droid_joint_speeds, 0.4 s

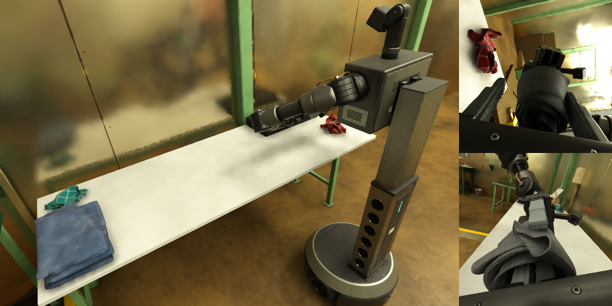R joints 21 10 -6 89 -83 7 173, 475 -23 244, 4 100 -5, 89 -1 46, 4. L joints 59 32 -99 91 5 31 -57, 488 -18 239, -3 -100 -5, -41 -4 91, 80. Torso joints 875. Base. Camera -567 1183 964, 72 -43 -54, -55 -83 -7

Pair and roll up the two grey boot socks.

[0.00, 0.00, 0.00, 0.00, 0.00, 0.00, 0.00, 1.00, -0.03, 0.05, 0.06, 0.06, -0.07, 0.01, 0.26, 0.33, 0.000, 0.000, 0.000, 0.000]
